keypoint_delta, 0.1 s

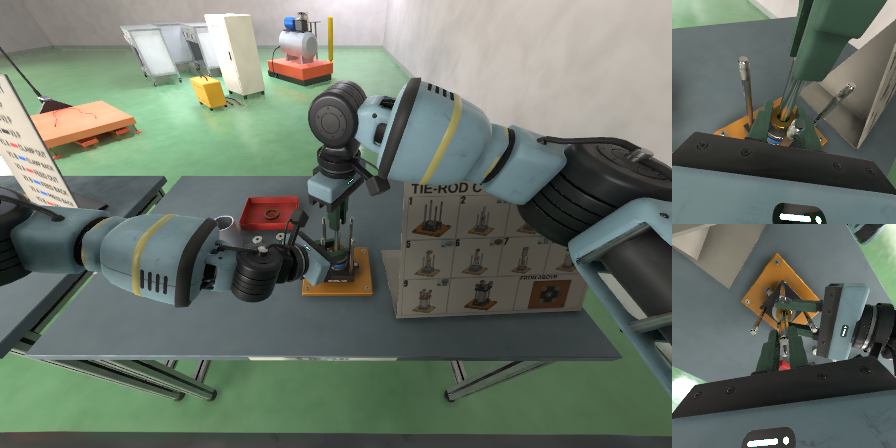R 4 320 328, -1 100 0, -56 0 -83, 13. L 4 406 328, 63 47 62, 70 0 -71, 31. Base. Head 0 45. Camera 503, 0 71 71, 100 0 0

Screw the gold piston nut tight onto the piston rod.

R499500499484500495517500509 L500501500494500506506500495 B500500500
